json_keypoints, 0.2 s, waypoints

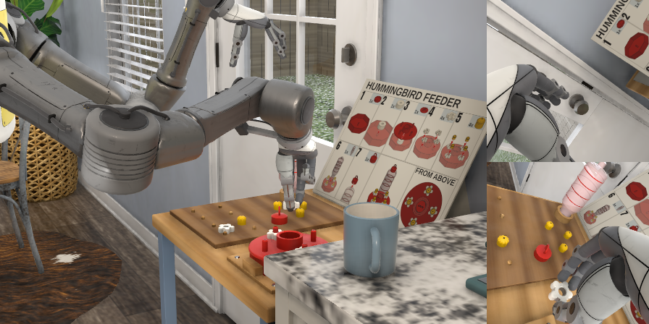R 653 -241 89, 1 1 -100, 47 88 1, 24, tips 15 29 134, 26 71 135, 7 68 135, -11 46 60. L 698 212 312, 18 26 -95, -98 3 -18, 104, tips 9 10 133, 25 -112 135, 6 -113 135, -11 -113 131. Base. Camera 273 -1521 508, 21 95 -25, 98 -22 -1
{"right": {"points": [652.7, -242.1, 209.3, 642.9, -261.0, 89.1, 663.9, -222.0, 89.5], "thumb": [15.0, 29.0, 133.9], "index": [25.8, 70.7, 135.2], "middle": [6.8, 68.3, 135.3], "ring": [-11.4, 46.3, 60.3]}, "left": {"points": [676.2, 180.3, 425.6, 637.5, 214.1, 300.8, 759.1, 210.0, 323.2], "thumb": [8.8, 9.9, 133.1], "index": [24.9, -112.5, 134.8], "middle": [6.5, -112.5, 135.3], "ring": [-11.4, -113.2, 131.3]}, "base": [0.0, 0.0, 0.000]}

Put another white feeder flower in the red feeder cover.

{"right": {"points": [658.7, -297.6, 209.9, 651.5, -310.0, 89.8, 667.0, -284.5, 90.0], "thumb": [15.7, 40.5, 131.3], "index": [25.0, 65.5, 134.5], "middle": [6.1, 61.9, 132.6], "ring": [-11.5, 46.3, 60.3]}, "left": {"points": [676.5, 180.5, 425.4, 637.7, 214.3, 300.6, 759.3, 210.3, 323.0]}}
